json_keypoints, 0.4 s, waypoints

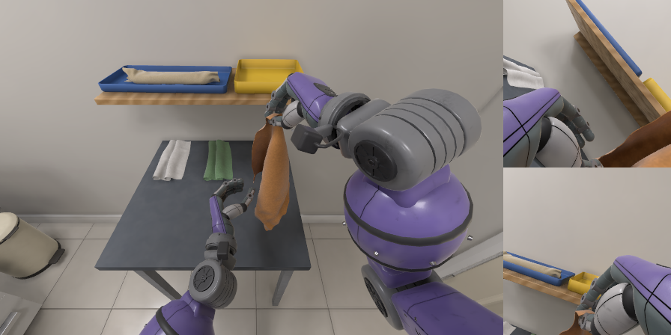R 485 -41 373, 50 42 -76, 83 1 55, 0, tips 15 46 122, 22 56 125, 4 54 124, -13 51 122. L 483 16 173, 74 -67 0, -67 -74 -1, 24, tips 15 -29 124, 21 -68 125, 4 -68 125, -13 -69 121. Base. Head 0 45. Camera 166 0 561, 71 0 -70, 0 -100 0
{"right": {"points": [424.8, -90.6, 463.9, 476.5, -40.7, 367.3, 493.1, -40.5, 378.3], "thumb": [14.6, 46.1, 121.8], "index": [22.1, 56.5, 125.2], "middle": [4.0, 54.1, 124.2], "ring": [-12.6, 50.9, 121.8]}, "left": {"points": [394.0, 96.4, 172.8, 468.5, -0.2, 172.8, 497.7, 32.2, 173.1], "thumb": [15.4, -29.0, 123.5], "index": [21.2, -67.7, 124.7], "middle": [4.1, -67.6, 124.8], "ring": [-12.6, -68.6, 121.5]}, "base": [0.0, 0.0, 0.000], "head": [-0.001, 0.780]}

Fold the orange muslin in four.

{"right": {"points": [425.1, -90.5, 463.8, 476.5, -40.5, 367.0, 493.5, -40.4, 378.3], "thumb": [17.0, 59.7, 115.3], "index": [20.4, 43.6, 120.1], "middle": [4.6, 50.7, 122.5], "ring": [-12.6, 50.7, 121.8]}, "left": {"points": [424.9, 79.7, 173.5, 498.0, -18.3, 173.0, 529.9, 17.0, 173.1], "thumb": [14.9, -25.0, 124.4], "index": [21.0, -68.1, 125.5], "middle": [4.1, -68.5, 125.6]}, "base": [0.2, 0.0, 0.000]}
